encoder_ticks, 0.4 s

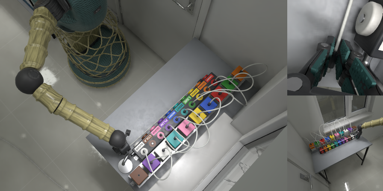R joints 121 44 29 80 120 53 -68, 865 -486 31, 12 -1 -99, 99 -8 12, 14. Torso joints 563. Base. Camera 1115 -548 1630, -23 22 -95, 74 67 -2
3429,2543,2377,2962,3414,2655,1272,14,563,0,0,2048

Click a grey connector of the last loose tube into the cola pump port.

3554,2595,2313,3104,3370,2542,1471,0,563,0,0,2048
